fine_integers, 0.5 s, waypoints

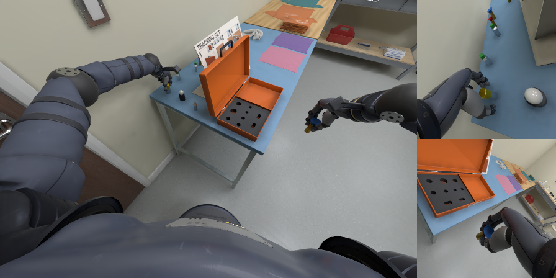R 470 -300 172, 0 0 -100, 100 8 0, 10, tips 15 31 124, 25 57 126, 6 55 125, -10 43 56, -22 42 51. L 755 343 39, -1 8 -100, -100 -10 0, 49, tips 15 -15 124, 23 -79 125, 6 -79 125, -10 -40 66, -21 -39 60. Base. Head 9 57. Camera 119 10 550, 53 8 -84, 15 -99 0
46972,-30035,17221,-21240,-23116,30,960,1477,3145,12414,2466,5661,12554,555,5547,12487,-1006,4300,5585,-2176,4190,5109,75509,34274,3899,-22856,20718,939,4884,1508,-1503,12410,2349,-7864,12524,644,-7908,12471,-991,-4024,6639,-2097,-3916,6004,0,0,0,1503,10007

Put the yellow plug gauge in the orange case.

46905,-29935,17256,-21335,-23035,41,0,1732,4162,12122,2180,4869,12272,549,5255,12354,-1000,4265,5591,-2072,4061,5235,75526,34250,3946,-22814,20679,1037,3576,1516,-2220,12416,2349,-7007,12528,641,-7219,12471,-995,-4025,6644,-2104,-3840,5969,-3,0,-5,1507,10007
